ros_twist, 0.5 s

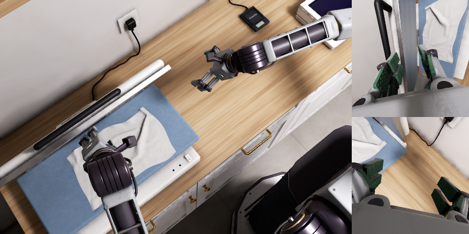R 632 94 246, 55 32 -77, 50 -86 0, 112. L 552 517 458, 64 -7 -77, -76 -23 -61, 46. Camera 164 512 1377, 32 -20 -93, -61 -79 -4

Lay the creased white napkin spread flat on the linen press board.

right_twist: {linear: {x: 0.000, y: 0.001, z: 0.000}, angular: {x: 0.00, y: 0.00, z: 0.00}}
right_gripper: {position: 0.112}
left_twist: {linear: {x: 0.059, y: -0.032, z: 0.061}, angular: {x: 0.27, y: 0.02, z: -0.17}}
left_gripper: {position: 0.046}
